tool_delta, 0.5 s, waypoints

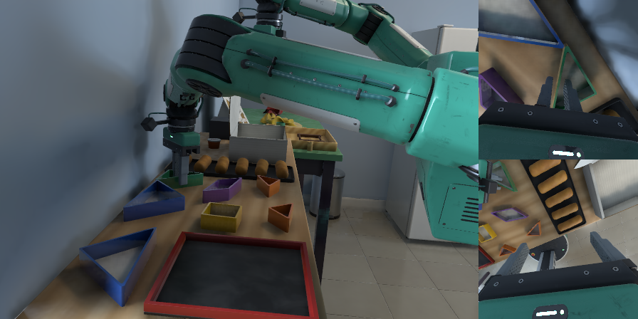R 71 43 1102, 0 100 0, 34 0 94, 110. L -130 300 965, 0 100 0, -56 0 83, 20. Base. Camera 325, 1 25 97, 100 -5 0

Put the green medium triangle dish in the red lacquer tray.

R500500500500500500500 L500500488499499500480 B500500500
